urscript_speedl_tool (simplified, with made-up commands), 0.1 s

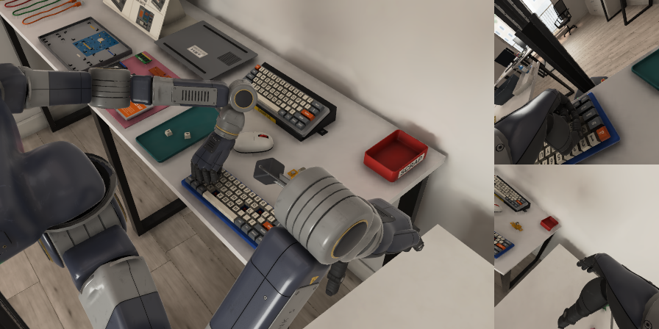R 124 554 364, 0 100 0, 74 0 67, 96, tips 15 -12 123, 21 106 124, 4 106 125, -13 107 122, -28 104 102. L -140 893 837, 0 100 0, 73 0 68, 0, tips 17 -39 106, 19 -52 108, 6 -43 74, -10 -40 66, -21 -39 60. Base. Camera 920, -4 71 70, 100 5 0

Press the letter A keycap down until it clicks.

right: speedl(in_tool([0.000, 0.000, 0.000, 0.00, 0.00, 0.00]), a=5)
right: rq_move(0)
right: set_thumb([0.000, 0.000, 0.000])
right: set_index([0.000, 0.000, 0.000])
right: set_middle([0.000, 0.000, 0.000])
right: set_ring([0.000, 0.000, 0.000])
right: set_little([0.000, 0.000, 0.000])
left: speedl(in_tool([-0.002, -0.003, 0.038, 0.00, 0.00, 0.00]), a=5)
left: rq_move(255)
left: set_thumb([-0.009, 0.004, 0.004])
left: set_index([0.000, 0.000, 0.000])
left: set_middle([0.000, 0.000, 0.000])
left: set_ring([0.000, 0.000, 0.000])
left: set_little([0.000, 0.000, 0.000])
set_base([0.000, 0.000, 0.00])
